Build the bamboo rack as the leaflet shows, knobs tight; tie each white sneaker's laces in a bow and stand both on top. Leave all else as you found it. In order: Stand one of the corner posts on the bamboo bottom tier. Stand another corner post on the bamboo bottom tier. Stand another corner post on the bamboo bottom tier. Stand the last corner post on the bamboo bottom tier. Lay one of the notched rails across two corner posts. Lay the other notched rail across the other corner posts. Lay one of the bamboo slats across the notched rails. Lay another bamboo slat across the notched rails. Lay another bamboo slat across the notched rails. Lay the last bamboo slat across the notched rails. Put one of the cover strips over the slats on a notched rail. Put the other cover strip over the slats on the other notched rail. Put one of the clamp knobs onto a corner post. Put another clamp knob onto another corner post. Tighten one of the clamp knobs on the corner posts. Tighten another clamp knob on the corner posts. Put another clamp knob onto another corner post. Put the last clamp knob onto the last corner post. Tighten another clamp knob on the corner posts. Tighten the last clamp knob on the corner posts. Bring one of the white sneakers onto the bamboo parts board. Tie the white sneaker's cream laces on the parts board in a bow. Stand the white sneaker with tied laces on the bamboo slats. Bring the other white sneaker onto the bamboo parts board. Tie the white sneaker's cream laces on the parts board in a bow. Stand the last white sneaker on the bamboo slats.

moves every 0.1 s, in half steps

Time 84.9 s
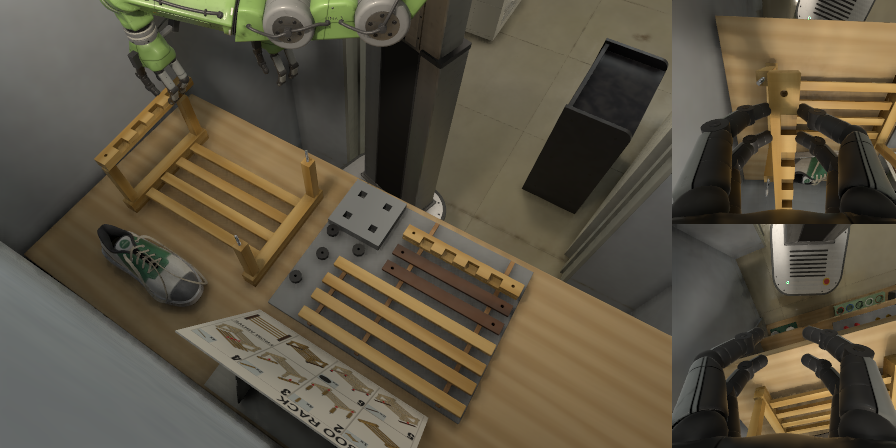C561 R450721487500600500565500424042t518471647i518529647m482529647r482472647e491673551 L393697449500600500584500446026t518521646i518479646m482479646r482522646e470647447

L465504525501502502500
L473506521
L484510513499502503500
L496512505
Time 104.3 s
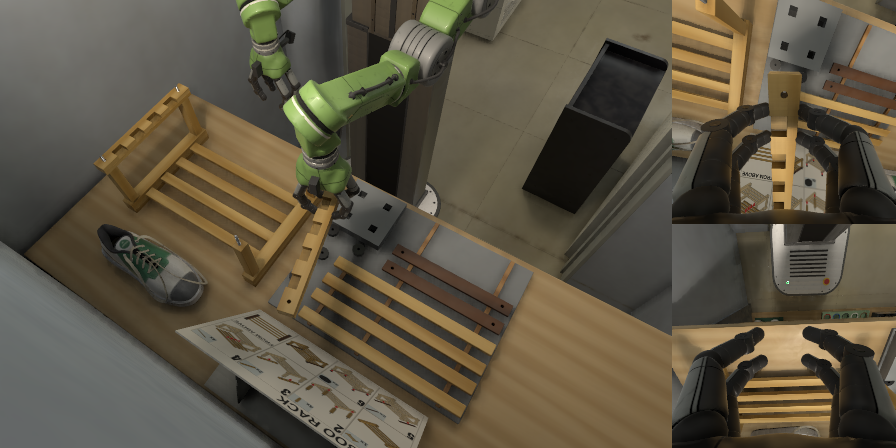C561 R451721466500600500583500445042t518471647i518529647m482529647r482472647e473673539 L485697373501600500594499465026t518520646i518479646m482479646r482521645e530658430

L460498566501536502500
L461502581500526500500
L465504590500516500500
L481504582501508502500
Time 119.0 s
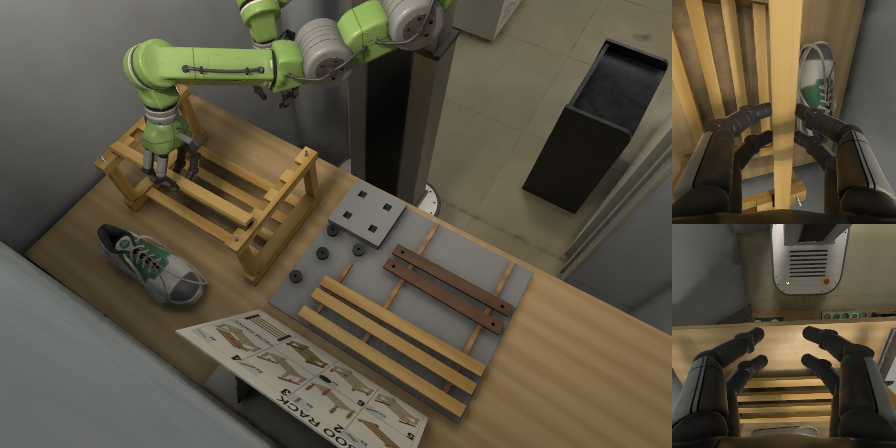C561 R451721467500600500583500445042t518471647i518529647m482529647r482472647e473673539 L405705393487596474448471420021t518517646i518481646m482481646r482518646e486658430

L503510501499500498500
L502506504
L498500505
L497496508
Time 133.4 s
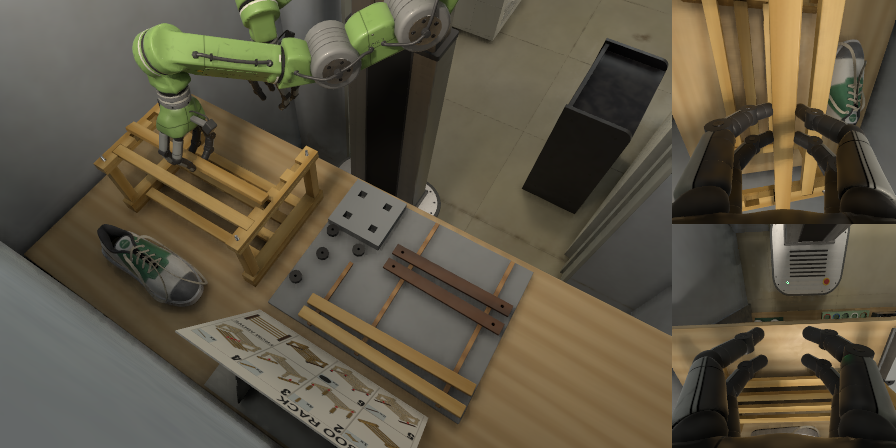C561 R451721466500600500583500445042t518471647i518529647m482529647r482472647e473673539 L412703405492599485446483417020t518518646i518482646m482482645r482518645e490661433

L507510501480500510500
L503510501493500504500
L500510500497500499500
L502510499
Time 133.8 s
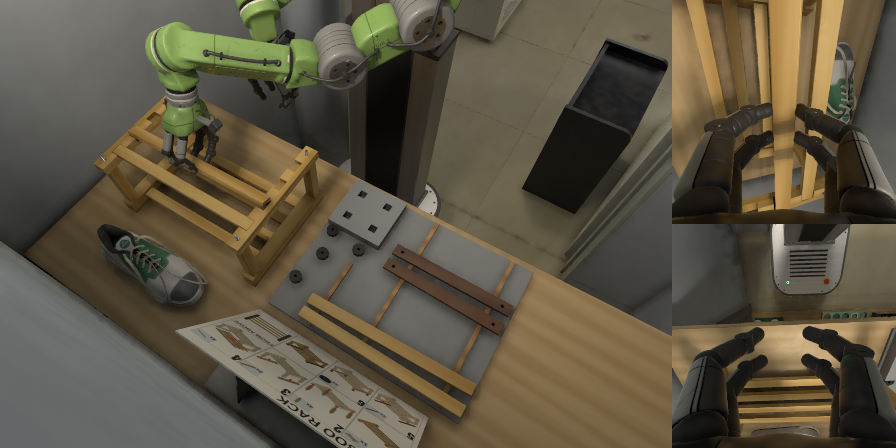C561 R451721467500600500583500445042t518471647i518529647m482529647r482472647e473673539 L413706405488596475447473420020t518518646i518482646m482482645r482518645e493665436

L501504502
L498500505
L497498508500500500500
L499498507
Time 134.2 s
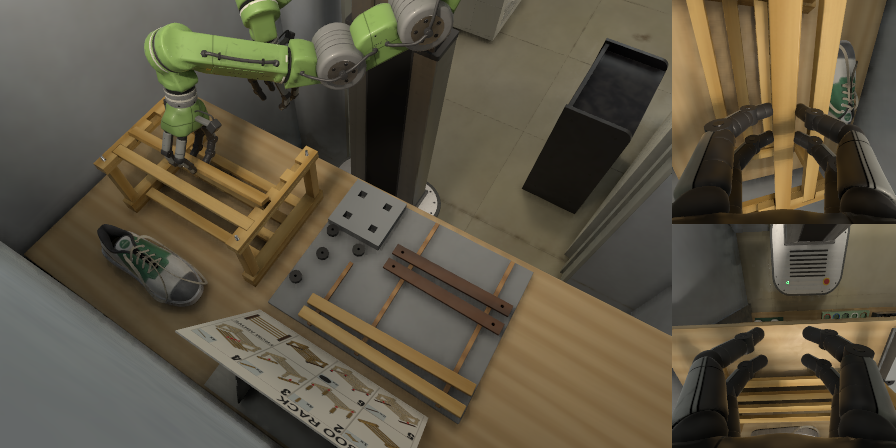C561 R451721466500600500583500445042t518471647i518529647m482529647r482472647e473673539 L412706406489596475447473420020t518517646i518482646m482482645r482518645e492665437

L502502504502500504500
L503506501503500505500
L505506502
L506502503
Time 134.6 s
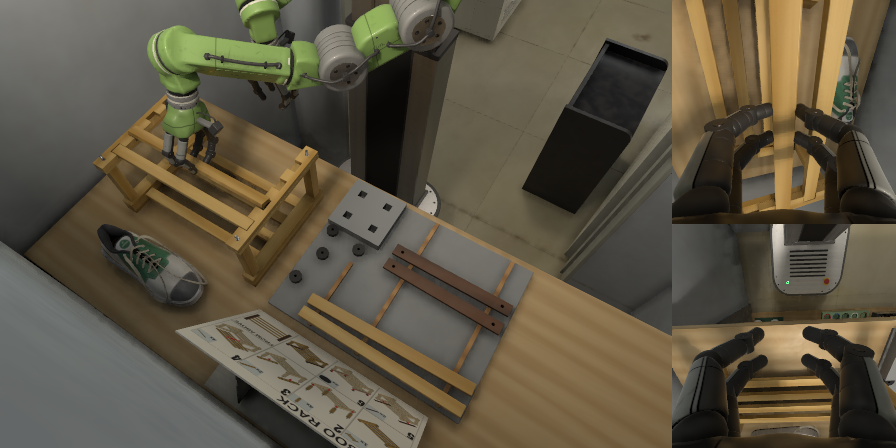C561 R451721466500600500583500445042t518471647i518529647m482529647r482472647e473673539 L412708407487596476448473419020t518518646i518482646m482482645r482518645e493666437

L507500505
L507500505502500499500
L505502502514500493500
L503506496526500484500
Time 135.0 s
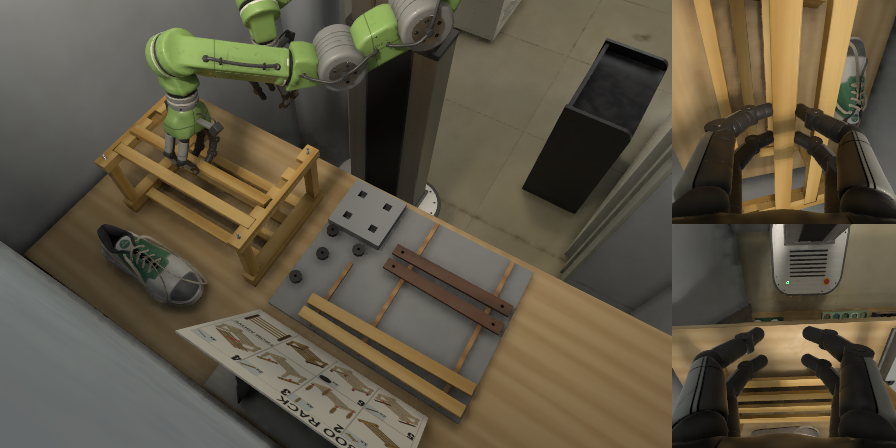C561 R451721467500600500583500445042t518471647i518529647m482529647r482472647e473673539 L412708407490598483447480418020t518518646i518482646m482482645r482518645e493666436

L498510492533500481500
L499510489531500482500
L501504493519500488500
L504500498t500481492i500528487m500526488
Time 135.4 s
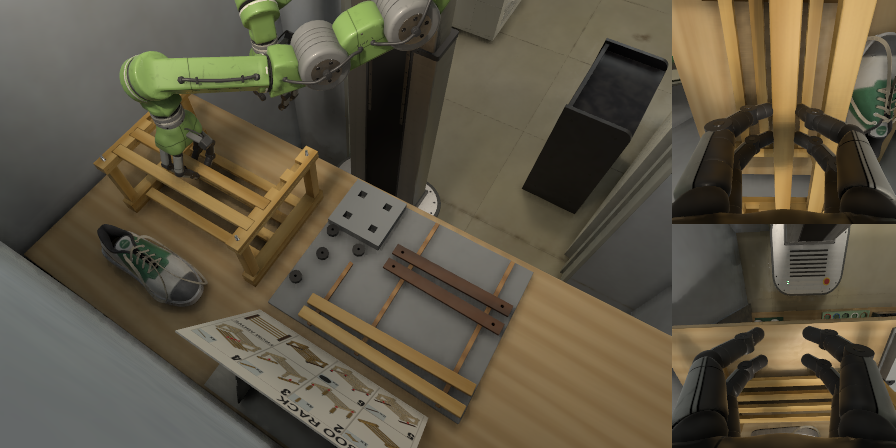C561 R451721466500600500583500445042t518471647i518529647m482529647r482472647e473673539 L412710406502600500446501416020t518518646i518482646m482482645r482518645e484657429

L505500502
hold
L504500500
hold
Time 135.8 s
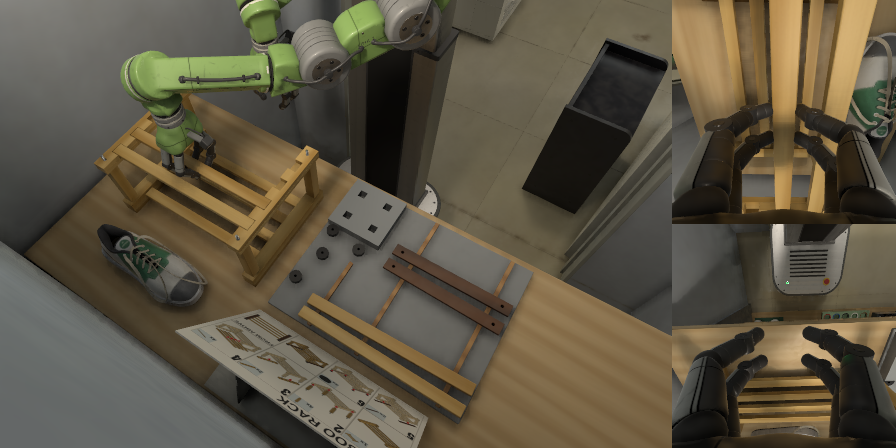C561 R451721467500600500583500445042t518471647i518529647m482529647r482472647e473673539 L412710406501600500446501416020t518518646i518482646m482482645r482518645e484657429

Lt500486494i500522491m500520492r500480492
Lt500495499i500508498m500507498r500493498
Lt500501500i500499500m500499500r500501500
Lt500501500i500499500m500499500r500501500
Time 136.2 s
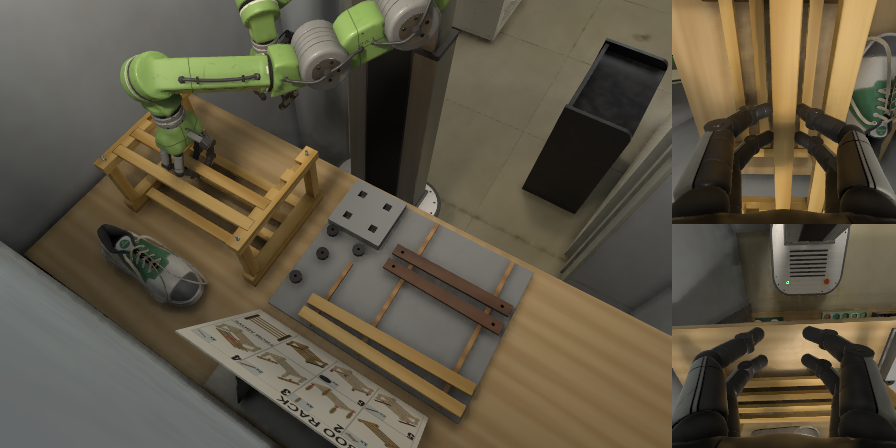C561 R451721467500600500583500445042t518471647i518529647m482529647r482472647e473673539 L412710406501600500446501416023t518520646i518480646m482481646r482520646e484657429

Lt500501500i500498500m500498500r500501500
Lt500502500i500498500m500498500r500501500
Lt500503500i500497500m500497500r500503500
hold
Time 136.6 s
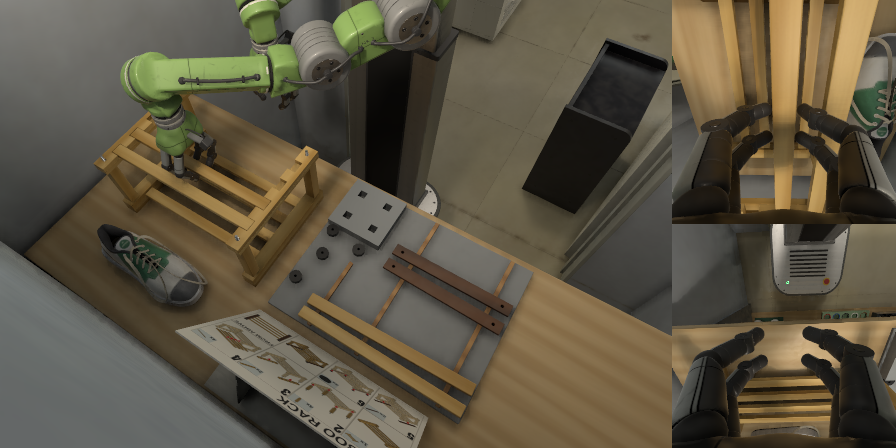C561 R451721466500600500583500445042t518471647i518529647m482529647r482472647e473673539 L412711406502600500446501416029t518522646i518478646m482478646r482522646e484657429

Lt500502500i500498500
Lt500502500i500498500m500498500
Lm500498501r500501501
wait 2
L503492501r500501500
L503482501
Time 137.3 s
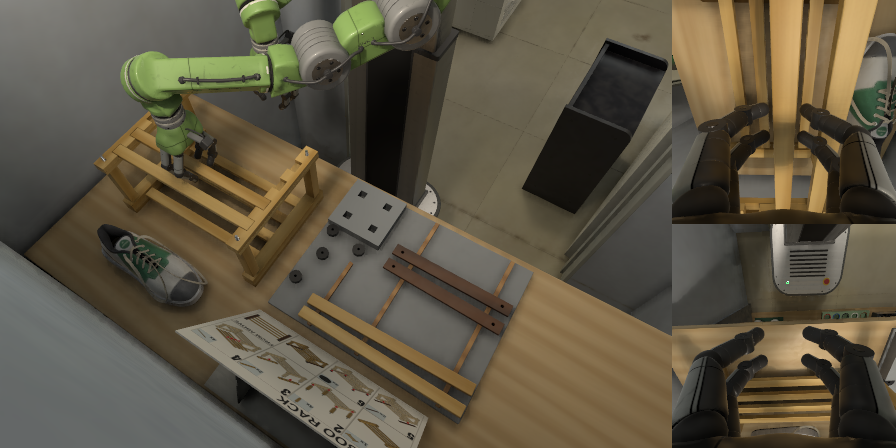C561 R451721466500600500583500445042t518471647i518529647m482529647r482472647e473673539 L412710406502600500446501416033t518525647i518476646m482475647r482525647e484657429

L503470501
Re500502500 L506460499e499476498
L519456488
L535458473
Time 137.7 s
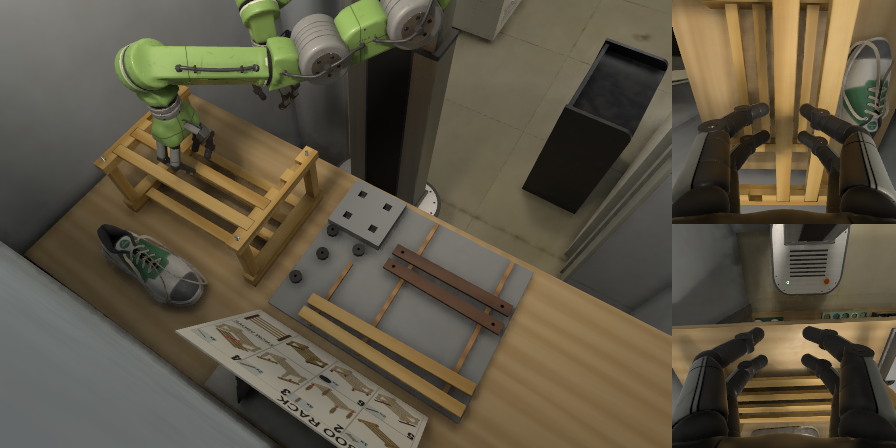C561 R451721467500600500583500445042t518471647i518529647m482529647r482472647e473673539 L413702405501600500446500416033t518525647i518476646m482475647r482525647e485654428

L561474453
L581488438
L590498431502498499500
L593500427
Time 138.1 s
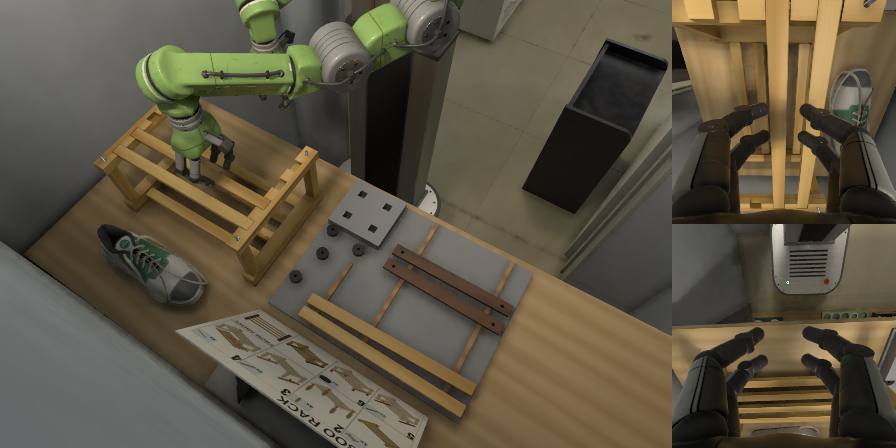C561 R451721466500600500583500445042t518471647i518529647m482529647r482472647e473673539 L428699393501600500446500416033t518525647i518475646m482475647r482525647e495656424

L591500428
L589500429
L589500429
L591498428499498498500
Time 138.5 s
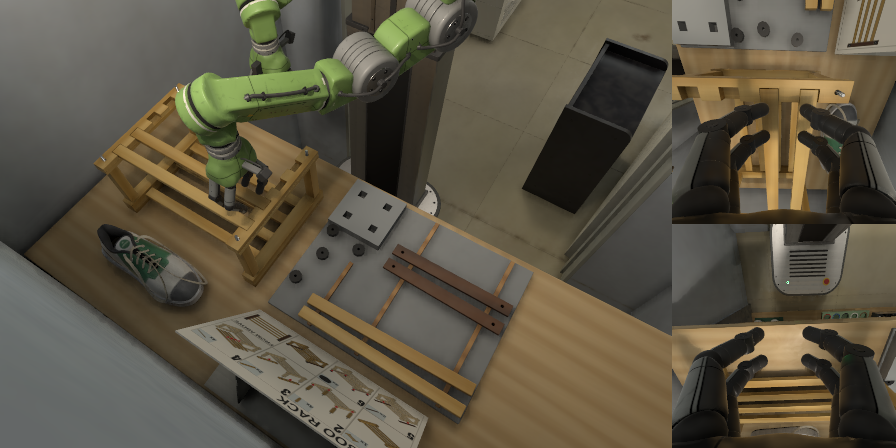C561 R451721466500600500583500445042t518471647i518529647m482529647r482472647e473673539 L446699377500600500446501416033t518525647i518475646m482475647r482525647e506658420

L591498428
L590500431
L590500431
L589498432
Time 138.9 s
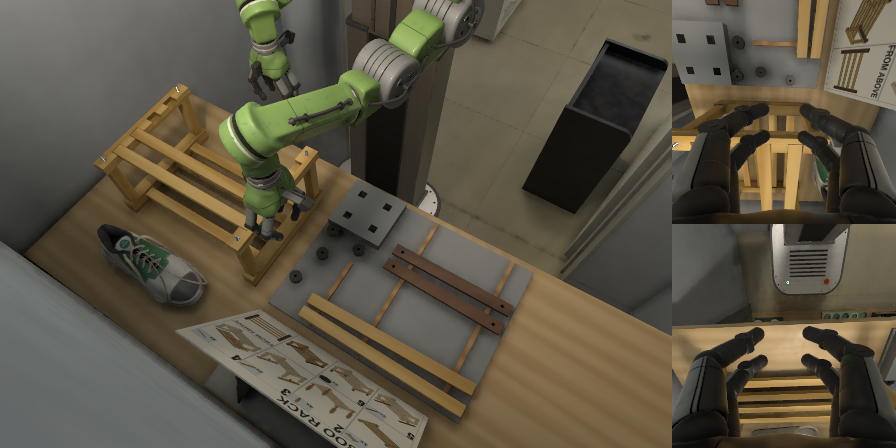C561 R451721466500600500583500445042t518471647i518529647m482529647r482472647e473673539 L465699362500600500447500415033t518525647i518475646m482475647r482525647e515658416

L589498432500498500500
L589502432
L589508432
L585520434
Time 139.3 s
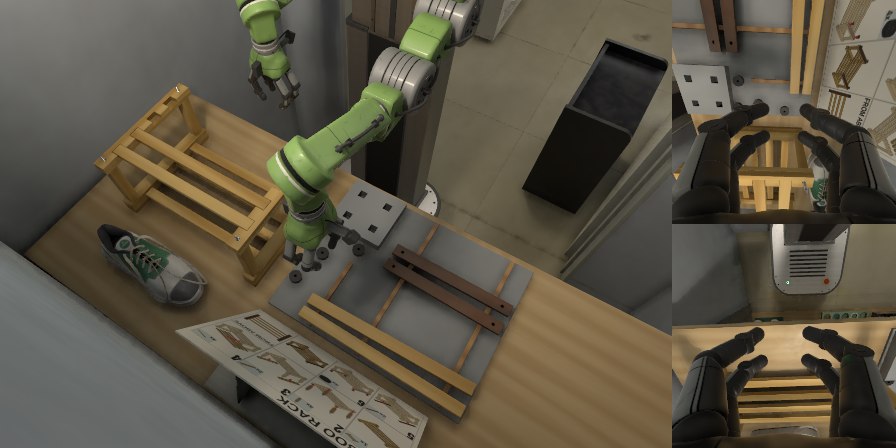C561 R451721466500600500583500445042t518471647i518529647m482529647r482472647e473673539 L483700346500600501448501415033t518525647i518475646m482475647r482525647e521657410

L579540439
L573560444
L566572450497498499500
L563576452
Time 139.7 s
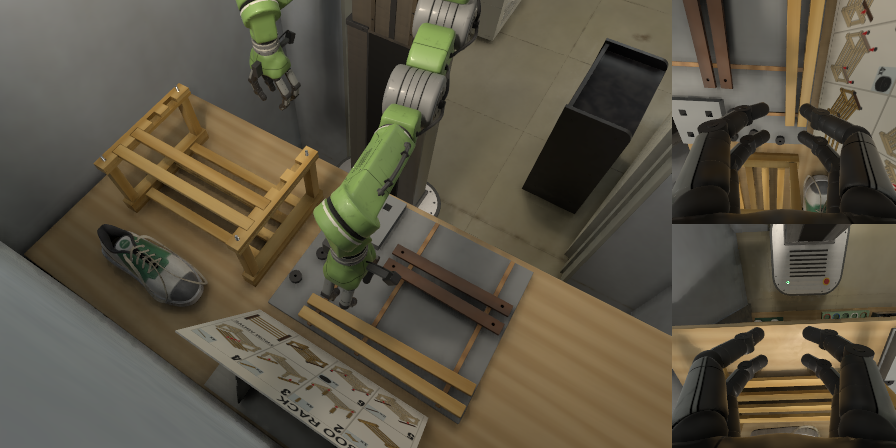C561 R451721466500600500583500445042t518471647i518529647m482529647r482472647e473673539 L498712334500600501448501414033t518525647i518475646m482475647r482525647e526661404

L561578453
L561578453
L555570458
L545558465
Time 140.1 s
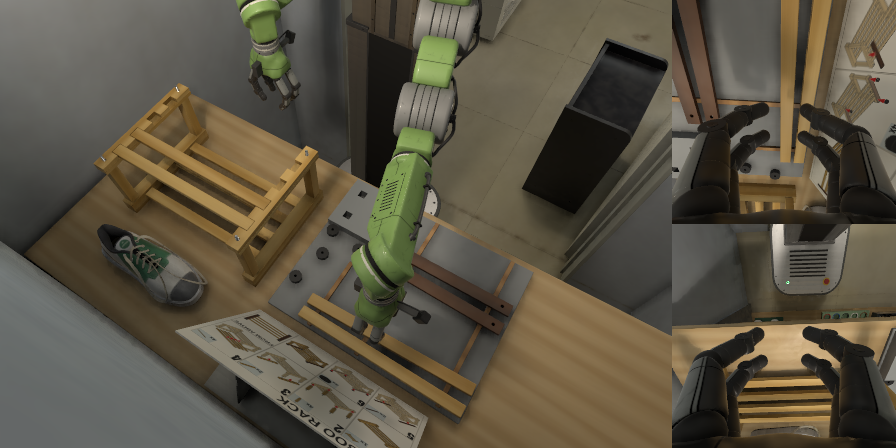C561 R451721466500600500583500445042t518471647i518529647m482529647r482472647e473673539 L511728323500600501449501414033t518525647i518475646m482475647r482525647e531664397

L526534480
hold
L499498503
hold
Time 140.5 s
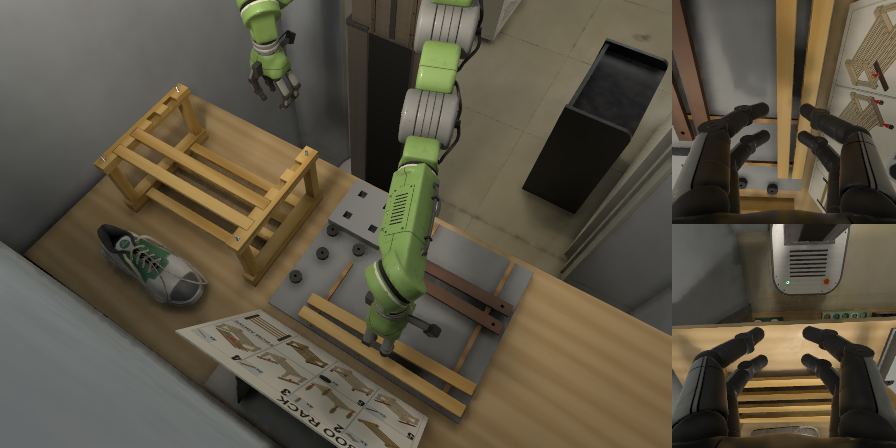C561 R451721466500600500583500445042t518471647i518529647m482529647r482472647e473673539 L514732320500600500449500414033t518525647i518475646m482475647r482525647e532665395

hold
hold
L498500501
L496498502
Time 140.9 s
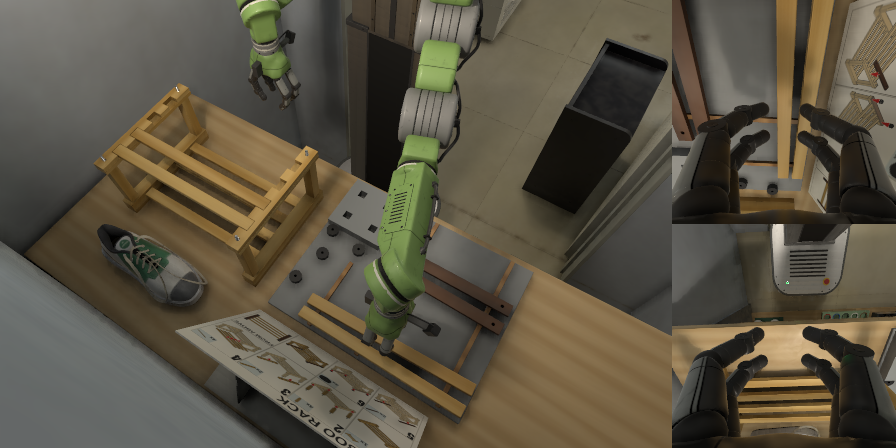C561 R451721466500600500583500445042t518471647i518529647m482529647r482472647e473673539 L514732320500600500449500414033t518525647i518475646m482475647r482525647e532665395

hold
hold
hold
Re499510498 L503522505e503518501
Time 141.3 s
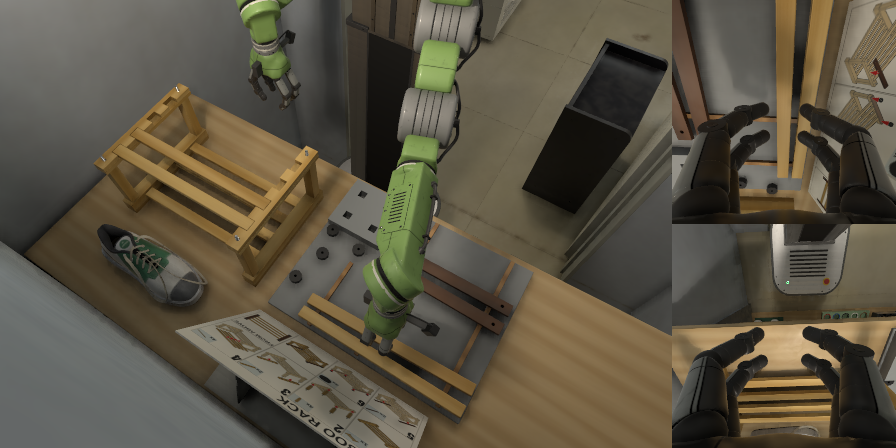C561 R451721466500600500583500445042t518471647i518529647m482529647r482472647e473673539 L514732320500600500449500414033t518525647i518475646m482475647r482525647e531665396

L505546506
L505560506
L503558505
L503556505501500502500
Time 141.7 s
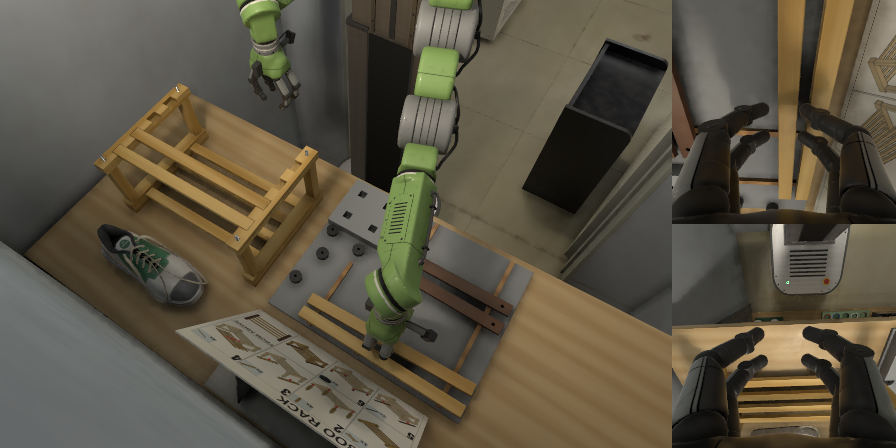C561 R451721466500600500583500445042t518471647i518529647m482529647r482472647e473674539 L515745321500600500449501414033t518525647i518475646m482475647r482525647e532669395

L502544504
L499524503
hold
hold
L501498502
